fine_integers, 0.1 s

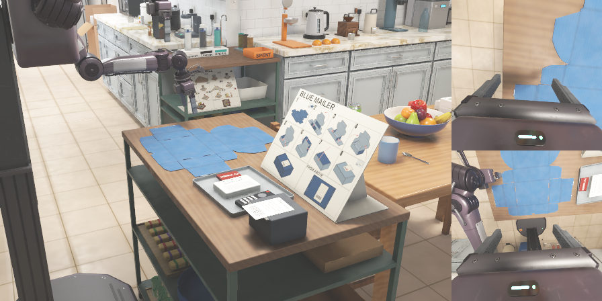R 442 41 1281, 0 0 -100, 0 -100 0, 110. L 609 225 946, 18 1 -98, 0 -100 -1, 110. Base. Camera -98 -1612 1545, 40 84 -38, 90 -43 -1
44197,4094,128083,31389,7,-43,11000,60882,22543,94596,-31179,35,-2871,11000,0,0,0

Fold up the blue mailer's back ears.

44190,4131,128099,31401,5,-25,11000,60776,22019,94560,-31284,144,-2692,11000,1,-1,2
